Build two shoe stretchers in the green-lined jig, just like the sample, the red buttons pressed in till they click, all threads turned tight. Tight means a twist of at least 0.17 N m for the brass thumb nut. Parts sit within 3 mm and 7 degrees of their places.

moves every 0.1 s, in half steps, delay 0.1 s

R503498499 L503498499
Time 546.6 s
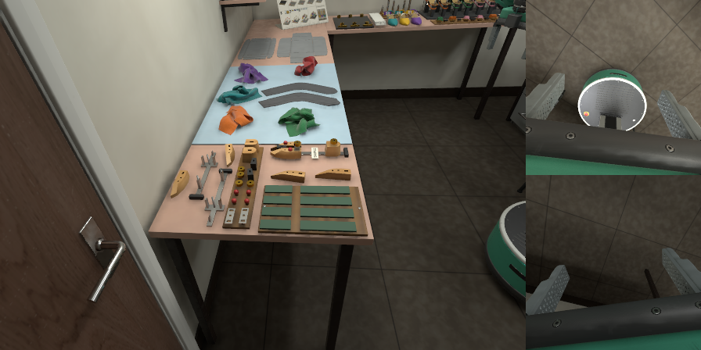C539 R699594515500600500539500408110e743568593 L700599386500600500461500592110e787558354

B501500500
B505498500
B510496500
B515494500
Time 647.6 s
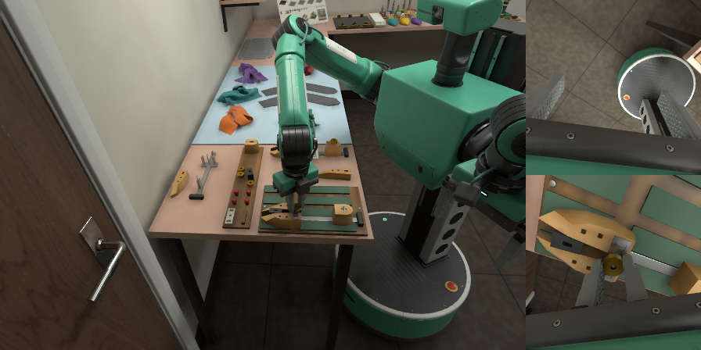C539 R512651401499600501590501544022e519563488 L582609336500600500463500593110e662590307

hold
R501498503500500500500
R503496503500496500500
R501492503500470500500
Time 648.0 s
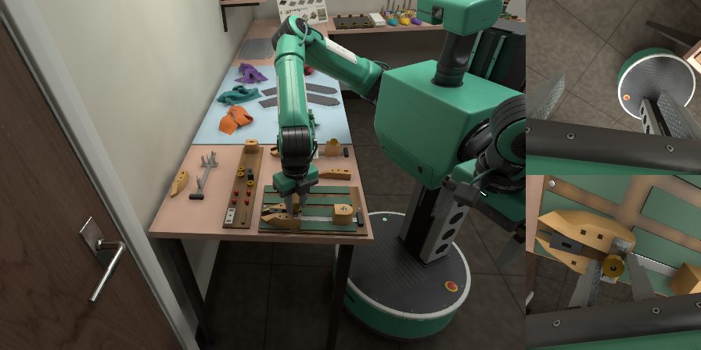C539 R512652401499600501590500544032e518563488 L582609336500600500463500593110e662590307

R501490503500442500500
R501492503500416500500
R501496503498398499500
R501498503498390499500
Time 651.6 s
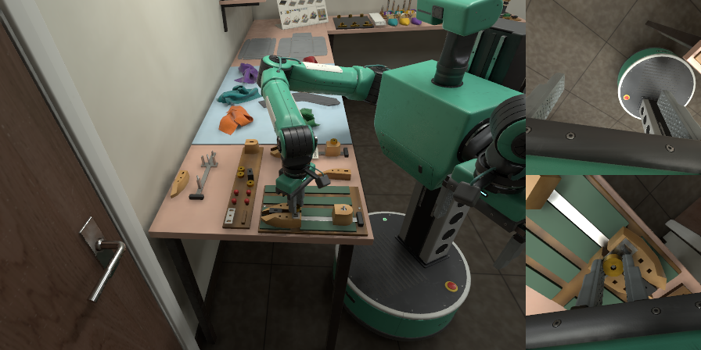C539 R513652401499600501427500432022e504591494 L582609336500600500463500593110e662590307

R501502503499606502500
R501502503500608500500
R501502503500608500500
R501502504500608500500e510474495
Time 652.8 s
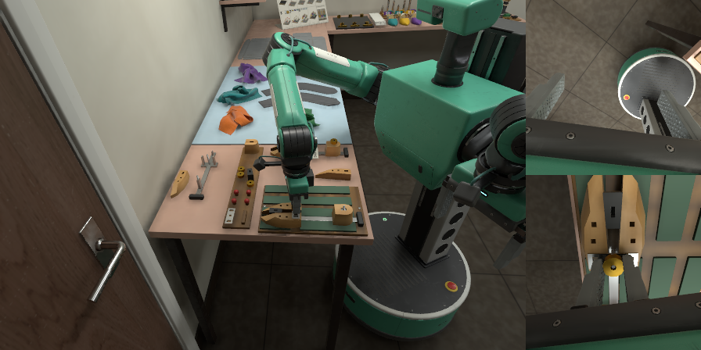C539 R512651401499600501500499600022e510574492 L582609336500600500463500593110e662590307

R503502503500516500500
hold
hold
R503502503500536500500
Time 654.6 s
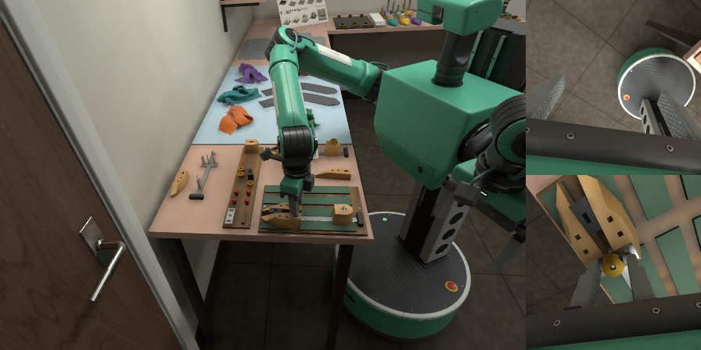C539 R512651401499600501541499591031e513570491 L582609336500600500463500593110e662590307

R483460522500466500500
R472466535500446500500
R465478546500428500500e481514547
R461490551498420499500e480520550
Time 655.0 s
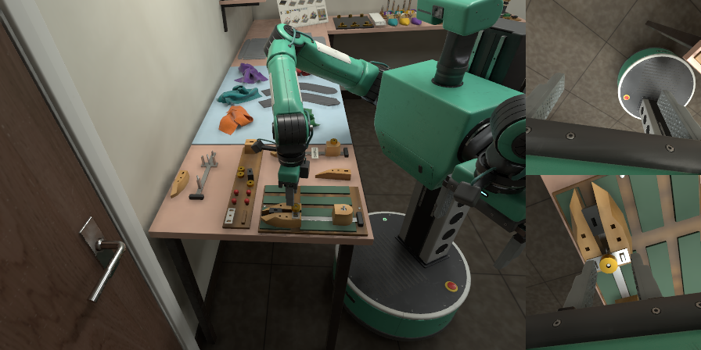C539 R509644405499600501517499598040e512570497 L582609336500600500463500593110e662590307

R462494549498420499500
R462498549500418500500
R462498549500418500500
R462500549500418500500
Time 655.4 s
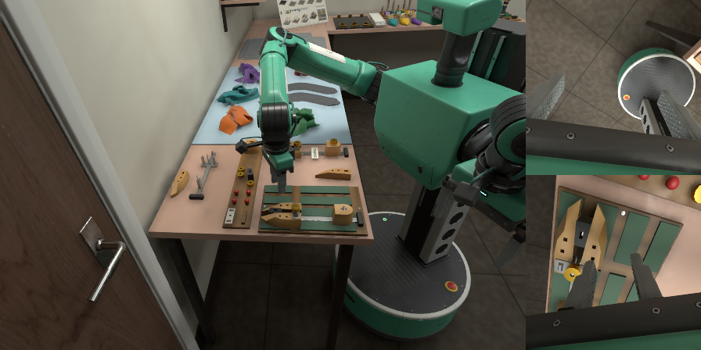C539 R500642416499600501458499591040e507575508 L582609336500600500463500593110e662590307

R462498549499418502500
R462500549499418502500
R462498549500420500500e492520539
R464500547500422500500
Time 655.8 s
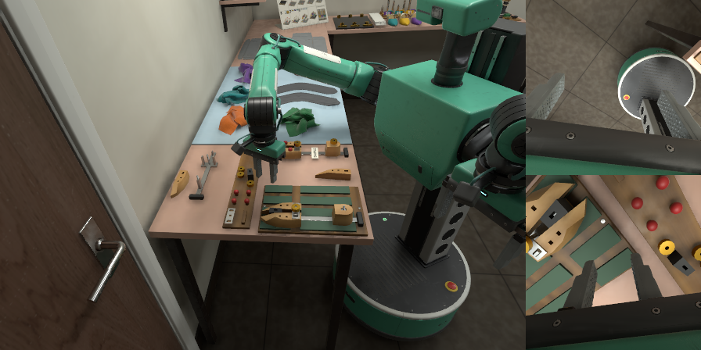C539 R491642426499600500413499549040e504581519 L582609336500600500463500593110e662590307

R465502546500426500500
R468510542500430500500
R469516539500434500500
R475528534500444500500
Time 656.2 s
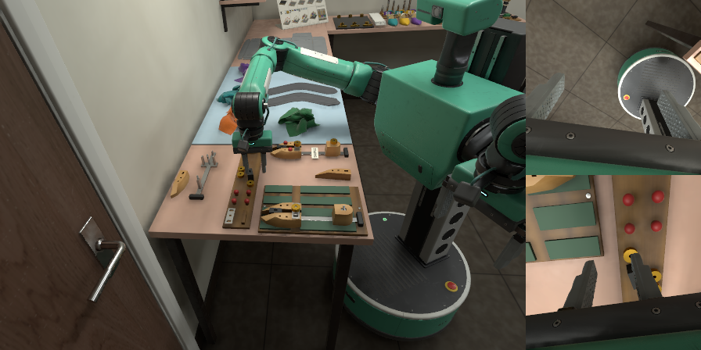C539 R483644435499600500400499495040e503586528 L582609336500600500463500593110e662590307

R478536529499454502500
R488536519499470502500
R495528509500486500500
R501514503
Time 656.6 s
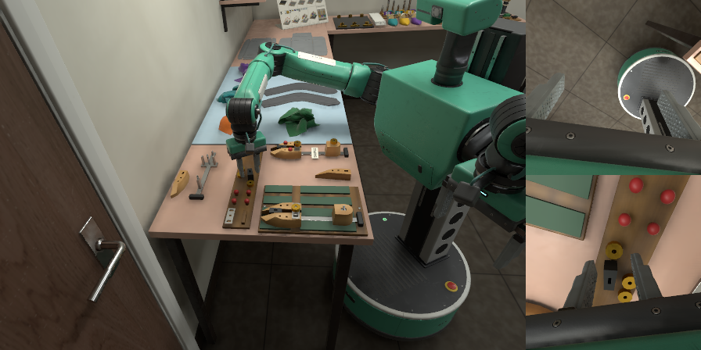C539 R479651441499600500408499462040e502592533 L582609336500600500463500593110e662590307

hold
R501498503
Re501494496
hold
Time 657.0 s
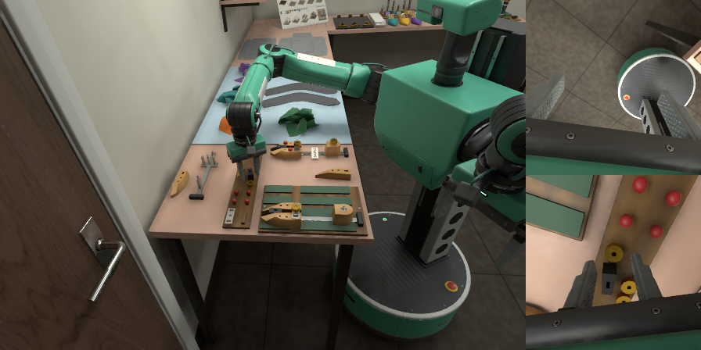C539 R479653441499600500408500460040e501593533 L582609336500600500463500593110e662590307

hold
R502508501
R502518501
R502528501
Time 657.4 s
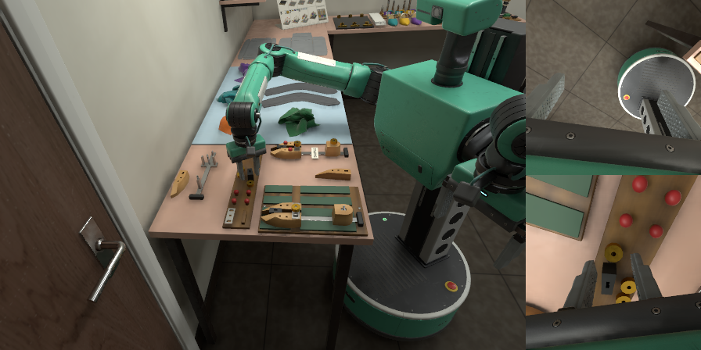C539 R478653441499600501408500460040e502592532 L582609336500600500463500593110e662590307

R501532503
R501526503
R501516503
R501506503500500500500
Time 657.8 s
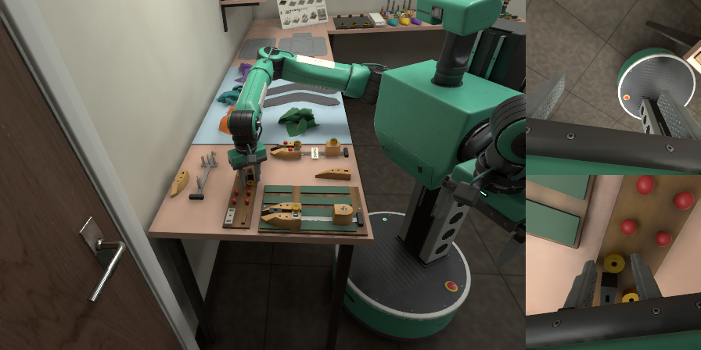C539 R479660441499600501408500460040e501595532 L582609336500600500463500593110e662590307

hold
R501498503500500500460
hold
hold
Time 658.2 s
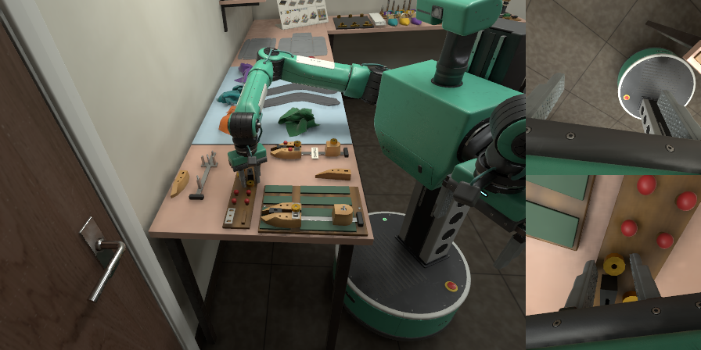C539 R479661441499600501408500460028e501596532 L582609336500600500463500593110e662590307

hold
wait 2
R501490503
R501476503
R502456501
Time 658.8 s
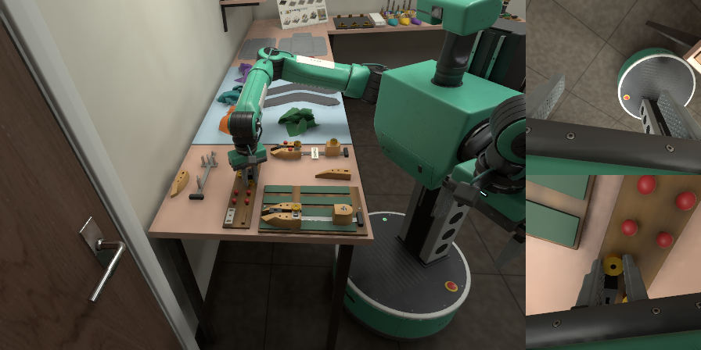C539 R479660441499600501408500460022e501596532 L582609336500600500463500593110e662590307

R504438499500496500500
R518424491500480500500
R533422481500462500500
R549442469500444500500e505472472
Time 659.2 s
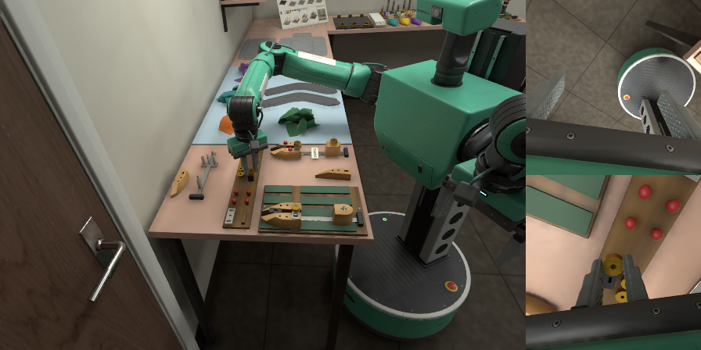C539 R481646439499600500413500451022e502591532 L582609336500600500463500593110e662590307

R559468464500430500500
R563486461500426500500
R564496461501426498500
R564500461501426498500
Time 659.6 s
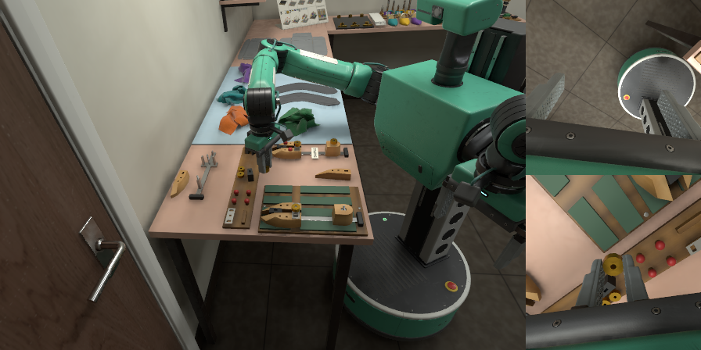C539 R494640431499600501449500414022e502587526 L582609336500600500463500593110e662590307

R564498461500426500500
R562498463498426499500e499502458
R564498461498426499500
R564498461500426500500
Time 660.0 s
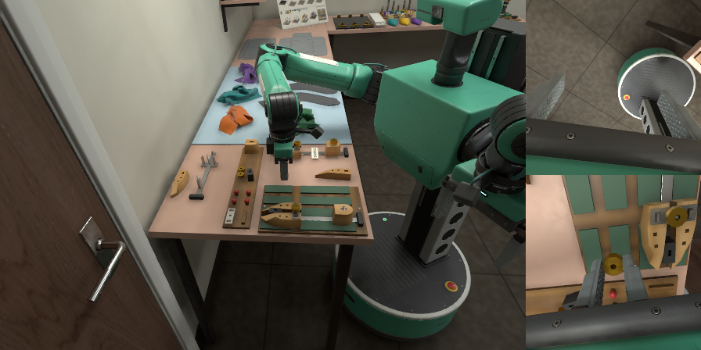C539 R508640422500600501503501400022e502588517 L582609336500600500463500593110e662590307

R563498461500426500500
R563498461499426497500
R564498461499426497500
R564498461500426500500e509502446
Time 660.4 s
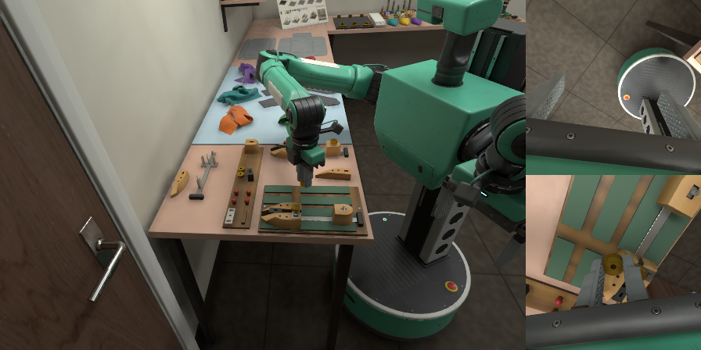C539 R521640413500600501556501417022e502590506 L582609336500600500463500593110e662590307

R564498461500426500500
R559498464498430499500
R557500465498432499500
R551504470498438499500
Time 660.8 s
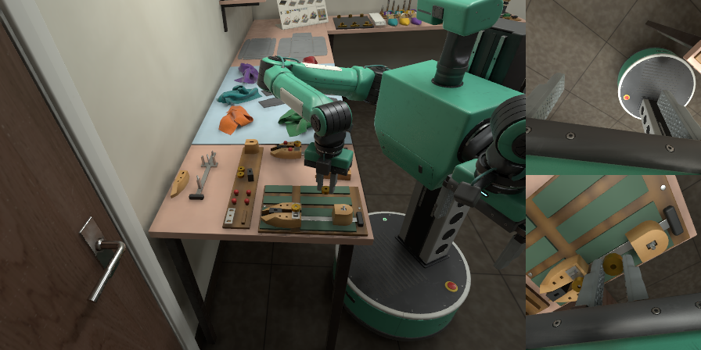C539 R535640404500600501591501459022e504591494 L582609336500600500463500593110e662590307

R546508473500446500500
R533512481500462500500
R522516490498478499500
R511510497498488499500
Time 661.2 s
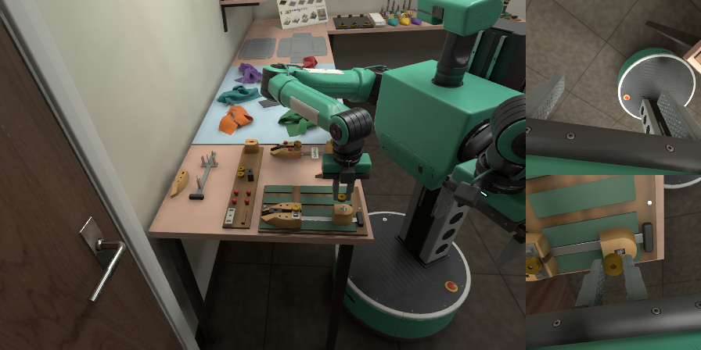C539 R544643398500600501600500493022e506594484 L582609336500600500463500593110e662590307

R504502501500496500500
hold
hold
R504504501499500502500
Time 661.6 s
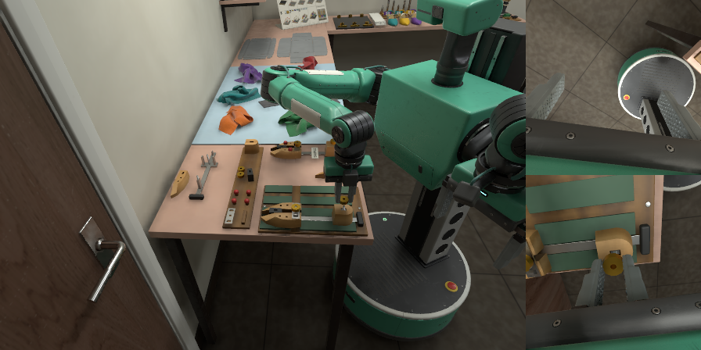C539 R544644398500600501600500496022e506595483 L582609336500600500463500593110e662590307

R506510500
R504512499499500502500
R502510501
R501508503
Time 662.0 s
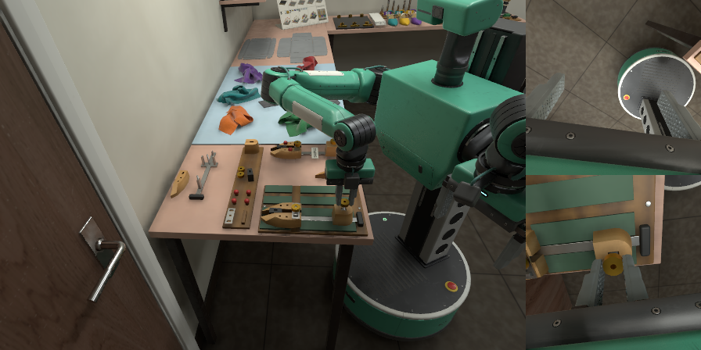C539 R545646397499600501600501496022e506596482 L582609336500600500463500593110e662590307

R503510503
R501512503
R501510503
hold
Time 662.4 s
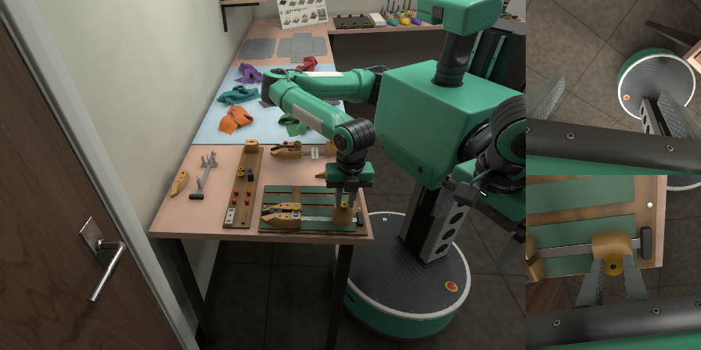C539 R545648398499600501600501496022e506597482 L582609336500600500463500593110e662590307

hold
hold
R502504501500532500500
R502502501500566500500e504482499
R502502501500592500500
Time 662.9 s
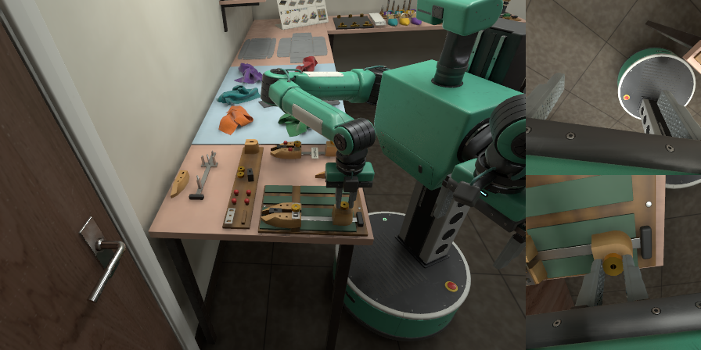C539 R545648398499600501599501487022e506597482 L582609336500600500463500593110e662590307

R502502501500610500500
R501502503500618500500
R501504503500620500500
R502504501500622500500e508472500
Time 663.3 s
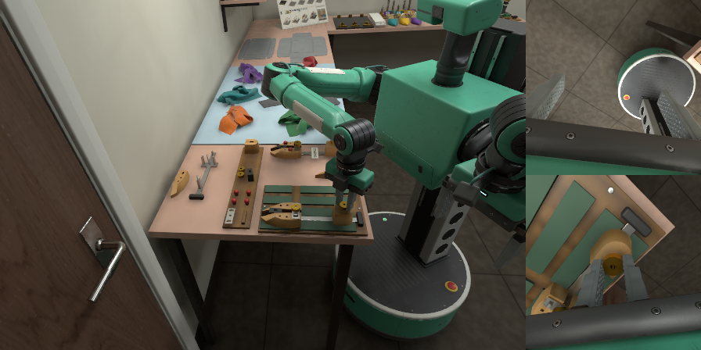C539 R545649398499600501562502422022e507592483 L582609336500600500463500593110e662590307

R502504501499620502500
R502504501499620502500
R504504501498622499500
R504504501498622499500e512468502
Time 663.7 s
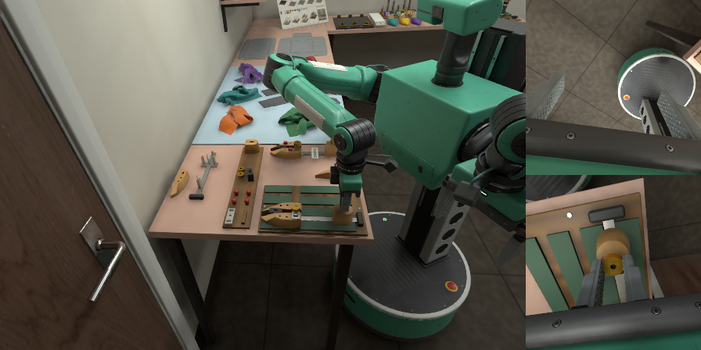C539 R545649398498600501478501403022e509585483 L582609336500600500463500593110e662590307

R504504501500620500500
R504504501500620500500
R504504501499620502500
R506504502499620502500e520462496
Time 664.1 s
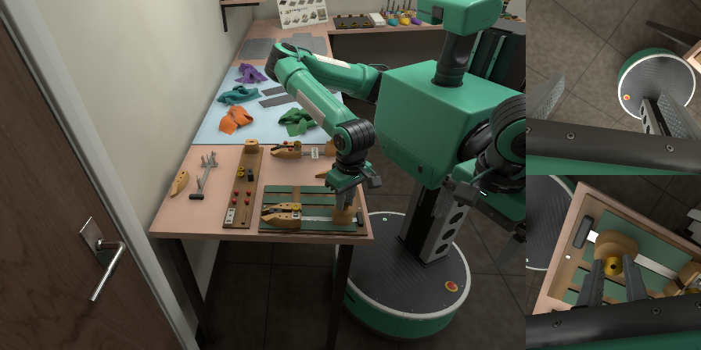C539 R545649398499600501410499457022e512578483 L582609336500600500463500593110e662590307

R506504502500620500500
R506506502500620500500
R506506502500620500500e528458492
R508506502500620500500
